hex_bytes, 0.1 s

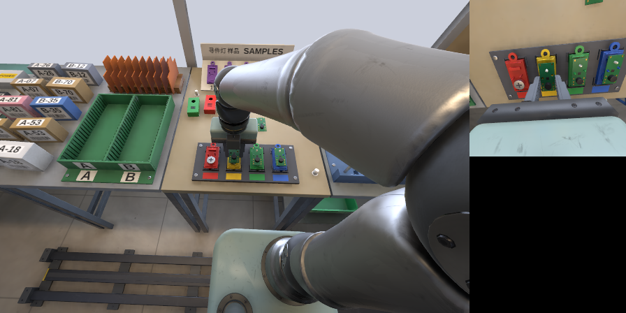R -2 463 312, 0 100 0, 100 0 -4, 29. Camera 512, 0 84 54, 100 0 0

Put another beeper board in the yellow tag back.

80280082A800800800C53
